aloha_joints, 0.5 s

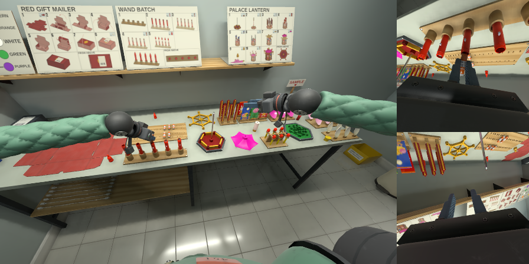R joints 121 87 -122 137 53 -30 42, 650 -330 302, 78 46 -42, -51 86 0, 36. L joints 85 58 -94 134 56 -64 53, 650 150 148, 48 -28 -83, 50 87 0, 12. Torso joints 626. Base. Camera 143 -14 613, 74 -11 -67, -15 -99 0
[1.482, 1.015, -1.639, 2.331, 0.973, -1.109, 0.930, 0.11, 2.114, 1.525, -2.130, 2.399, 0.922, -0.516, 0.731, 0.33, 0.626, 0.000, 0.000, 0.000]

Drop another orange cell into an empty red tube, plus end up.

[1.309, 1.106, -1.596, 2.411, 0.501, -0.919, 1.112, 0.00, 2.114, 1.524, -2.130, 2.399, 0.922, -0.517, 0.731, 0.33, 0.626, 0.000, 0.000, 0.000]
